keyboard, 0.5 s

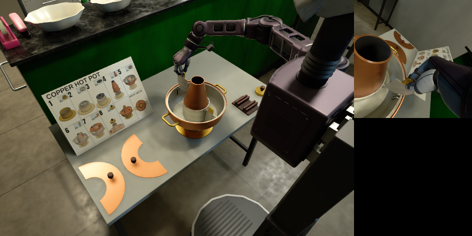R 25 677 862, -1 100 -1, -81 -1 -59, 0, tips 13 32 105, 20 43 106, 5 44 105, -9 36 47, -18 35 42. Base. Camera 1694, 0 75 66, 100 0 0

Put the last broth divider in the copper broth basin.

> d1 f35 s1
